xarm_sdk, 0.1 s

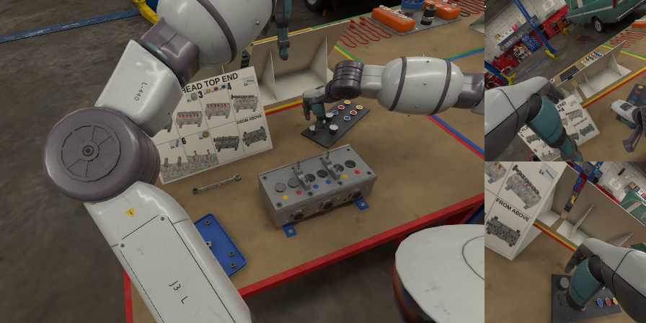R 845 -187 90, -1 0 -100, 100 0 -1, 30, tips 21 23 153, 22 92 155, 8 54 92. L 804 -16 438, 0 0 -100, -100 0 0, 119, tips 22 14 152, 30 -130 154, 6 -130 154. Base. Camera 169 248 752, 66 -16 -73, -32 -94 -9
right.set_servo_cartesian([845.2, -187.0, 90.2, -179.5, 0.1, 90.0])
right.set_gripper_position(212)
right.move_thumb(21.4, 23.1, 153.1)
right.move_index(21.7, 92.3, 154.6)
right.move_middle(8.1, 54.0, 92.4)
left.set_servo_cartesian([804.3, -16.4, 437.9, -180.0, 0.0, -90.0])
left.set_gripper_position(850)
left.move_thumb(21.5, 13.6, 151.9)
left.move_index(29.9, -129.6, 153.6)
left.move_middle(5.8, -130.2, 154.5)
base.move(0.0, 0.0, 0.0)

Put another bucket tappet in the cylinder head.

right.set_servo_cartesian([864.0, -204.6, 75.5, -179.8, 0.1, 89.9])
right.set_gripper_position(214)
right.move_thumb(21.4, 23.3, 153.1)
right.move_index(21.2, 92.4, 154.6)
right.move_middle(8.5, 54.1, 92.4)
left.set_servo_cartesian([804.4, -16.4, 437.8, -180.0, 0.0, -90.0])
base.move(-0.1, -0.1, 0.0)
